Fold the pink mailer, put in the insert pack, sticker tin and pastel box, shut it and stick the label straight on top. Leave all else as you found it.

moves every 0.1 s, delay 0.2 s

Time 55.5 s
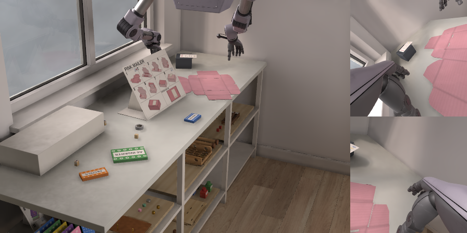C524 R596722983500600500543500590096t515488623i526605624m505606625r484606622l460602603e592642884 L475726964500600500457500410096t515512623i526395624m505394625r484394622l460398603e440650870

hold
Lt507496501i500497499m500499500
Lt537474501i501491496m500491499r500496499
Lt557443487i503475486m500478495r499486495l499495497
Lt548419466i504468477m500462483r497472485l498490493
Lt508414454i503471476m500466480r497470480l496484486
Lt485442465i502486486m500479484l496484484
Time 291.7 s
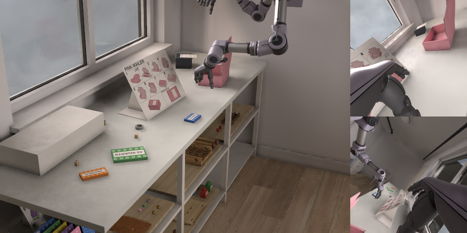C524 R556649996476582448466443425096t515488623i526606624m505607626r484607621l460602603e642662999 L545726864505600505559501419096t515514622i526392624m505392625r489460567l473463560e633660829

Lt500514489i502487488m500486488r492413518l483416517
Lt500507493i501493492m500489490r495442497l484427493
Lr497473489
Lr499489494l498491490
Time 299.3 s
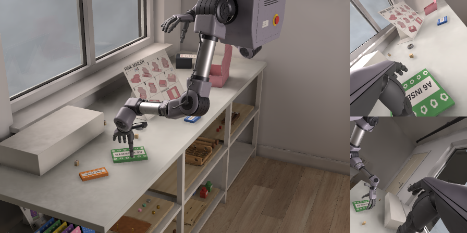C524 R503649823458582461440443444096t515488623i526606624m505607626r484607621l460602603e596662822 L453752714507600501523499403096t515522617i527383618m505382618r483382615l458388596e520672659

Ll500498498
hold
hold
L500500500t500497502i500503502m500504502r500504502l500501501
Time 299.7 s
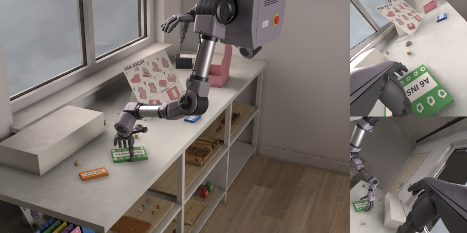C524 R503649823458582461440443444096t515488623i526606624m505607626r484607621l460602603e596662822 L453755714507600501523499403096t515521618i527384618m505383619r483383616l459391599e520672661

Li499504503m500505503r500505503
Lt500496501i500501500m500501500
Lt500484504i500506502m500503500
Lt500501500i500502501m500501501
Lt500499500i500501500m500501500r500502501l500502501
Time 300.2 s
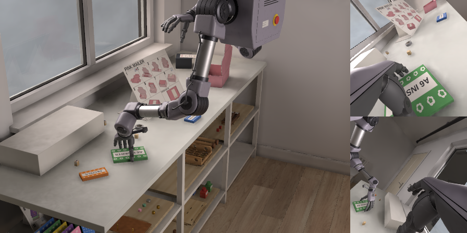C524 R503649823458582461440443444096t515488623i526606624m505607626r484607621l460602603e596662822 L453755714507600501523499403096t516517619i527387620m505387621r483388619l459392600e520672661

Lt500488502i500507502m500504501r500501500l500501500
Lt500475505i499512504m500508502r500499500l500499499
Lt500477504i499512504r500503502l501503502
Lt501463502i499521505m500510502
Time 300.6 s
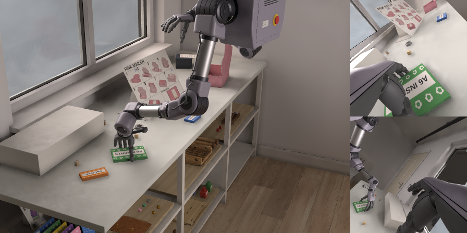C524 R503649823458582461440443444096t515488623i526606624m505607626r484607621l460602603e596662822 L453755714507600501523499403096t515509622i526391621m505390622r483389619l459394600e520672661

Lt501464501i499521504
Lt502463501i499522505m500512502r500507502l500502502
Lt502463500i499523505r500508502
Li499523505
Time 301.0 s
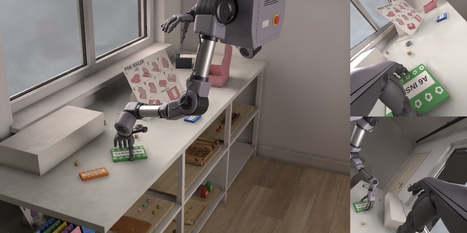C524 R503649823458582461440443444096t515488623i526606624m505607626r484607621l460602603e596662822 L453754714507600501524499403096t515506623i526392622m505391623r484391621l460397602e520672661

L500502500i499522505
hold
hold
hold
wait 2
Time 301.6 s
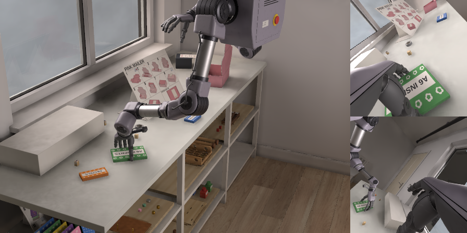C524 R503649823458582461440443444096t515488623i526606624m505607626r484607621l460602603e596662822 L453754714507600501523499403096t515507624i526392623m505392623r484392621l461400604e520672661

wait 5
L501503500
hold
hold
L501498500
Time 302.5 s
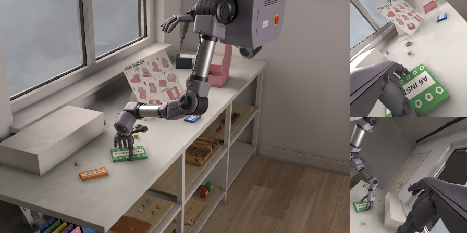C524 R503649823458582461440443444096t515488623i526606624m505607626r484607621l460602603e596662822 L453754714507600501523499403096t515507623i526392623m505392623r484392621l461400604e520672661

L501494500
L500487500
L500480500
L500467501500502500500
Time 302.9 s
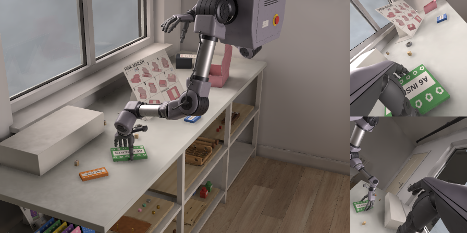C524 R503649823458582461440443444096t515488623i526606624m505607626r484607621l460602603e596662822 L453752714507600501523499403096t515507624i526392623m505392623r484392621l461400604e520672659

L501458502500505500500
L502460504500511500500
L504468506500516500500
L504476508500519499500
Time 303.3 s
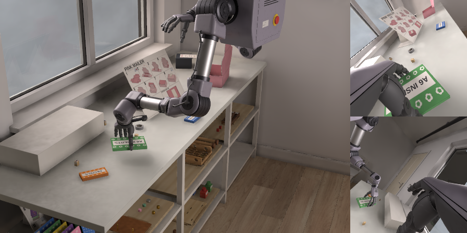C524 R503649823458582461440443444096t515488623i526606624m505607626r484607621l460602603e596662822 L454737715506600500516499401096t515507624i526392623m505392623r484392621l461399604e520669653

L504480508500520499500t503463500i499522504r499507502
L504482509501520500500i499522504r499507502
L505483508501520500500i499521504r499507502
L505482508500520499500i499521504r499506502
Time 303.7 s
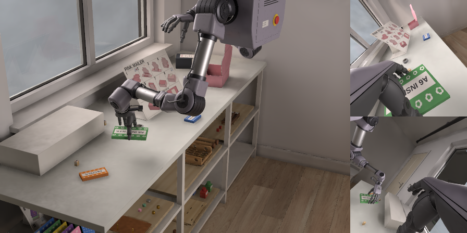C524 R503649823458582461440443444096t515488623i526606624m505607626r484607621l460602603e596662822 L456728718506600499489499401096t515507623i526393623m505392623r484393621l461399604e515669654

L504482508500519499500i499521504r499506502
L504483509500519499500i499521504r499507502
L505482509500520500500i499521504r499508502
L504482508500519500500i499521504r499508502
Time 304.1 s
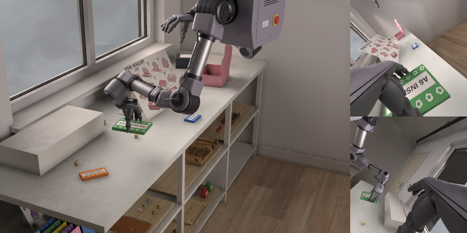C524 R503649823458582461440443444096t515488623i526606624m505607626r484607621l460602603e596662822 L458721721506600497461500408096t516507624i526393623m505392624r484393621l461399604e510669659

L504483507500518499500i499521504r499507502
L503490505500512499500i499521504r499507502
Li499521504m500510501r499507502
L501500500i499521504r499508502
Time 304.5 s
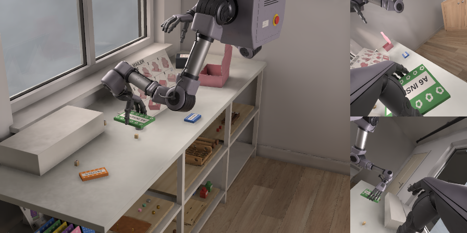C524 R503649823458582461440443444096t515488623i526606624m505607626r484607621l460602603e596662822 L459715724505600496441500420096t516507624i526393623m505393624r484393621l461399604e507670666

Li499521504r499508502
Li499521504r499508502
Li499521504r499507502
Li499521504r499507502
L500500501i499521504r499507502
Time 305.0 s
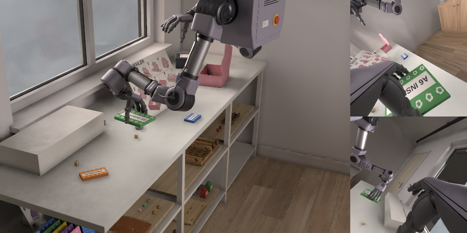C524 R503649823458582461440443444096t515488623i526606624m505607626r484607621l460602603e596662822 L459715724506600496440500420096t516507624i526393623m505393624r484393622l461399604e507670666

Li499521504r499508502
Lt501463500i499521504r499508502
Li499521504r499508502
Li500521504r499508502
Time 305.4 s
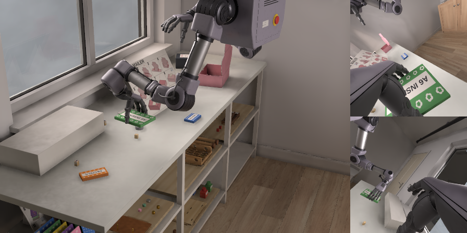C524 R503649823458582461440443444096t515488623i526606624m505607626r484607621l460602603e596662822 L460715724506600496440500420096t516507624i526393623m505393624r484393622l461399604e507670667

Li500521504r499508502 B500498497
Li500521504r499508502 B501491488
Li500521504r499508502 B501480474
Li500521504r499508502 B501469460
Li500521504r499508502 B501459447
Li500521504r499508502 B502452438
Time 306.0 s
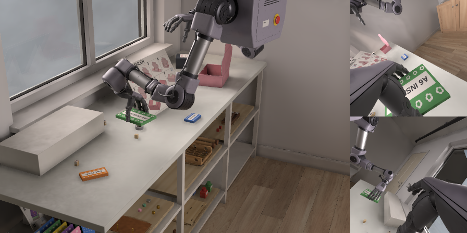C524 R510649831456582463438442447096t515488623i526606624m505607626r484607621l460602603e607662827 L462715734505600496437500423096t516507623i526393623m505393624r484393622l461399604e508670677

Li500521504r499508502 B502445428
Li500521504r499508502 B501442424
Li500521504r499508502 B500439420
Li500521504r499508502 B500440422
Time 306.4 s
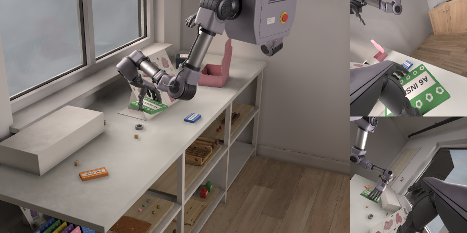C524 R549648861449582473428442461096t515488623i526606624m505607626r484607621l460602603e639662836 L481715777504600494422500438096t516507623i526393623m505393624r484393622l461399604e513670709

Li500521504r499508502 B501441422
Li500521504r499508502 B501447429
Li500521504r499508502 B501453437
Li500521504r498508502 B501460448
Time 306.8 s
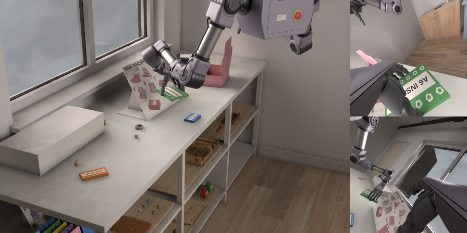C524 R590648881445582483422443476096t515488623i526606624m505607626r484607621l460602603e677662839 L507715812503600494411500454096t516507624i526393623m505392624r484393622l461399604e526670742

Li500521504r498508502 B501468459
Li500521504r498508502 B501479473
Li500521504r498508502 B501491487
Li500521504r498508502 B504499493
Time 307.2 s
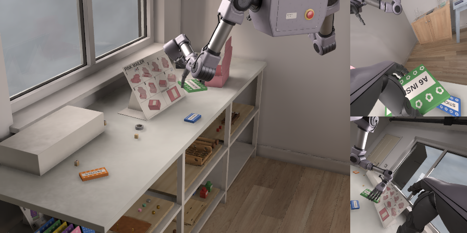C524 R621648890443582491419443487096t515488623i526606624m505607626r484607621l460602603e699662836 L530715833502600493406500467096t516507623i526393623m505393624r484393622l461399604e537670759

Li500521504r498508502 B512504489
Li500521504r498508502 B522507480
Li500521504r498508502 B533510470
Li500521504r498508502 B542512461
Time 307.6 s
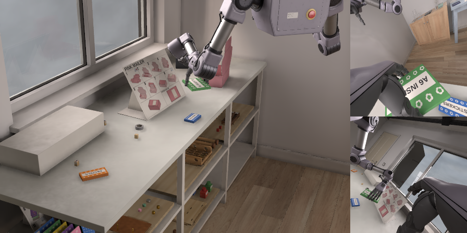C524 R624649893443582493419443490096t515488623i526606624m505607626r484607621l460602603e699662838 L531715838502600493405500470096t516507624i526393623m505393624r484393622l461399604e535670766

Li500521504r498508502 B550513453
Li500521504r498508502 B557515447
Li500521504r498508502 B563516441
Li500521504r498508502 B568517437
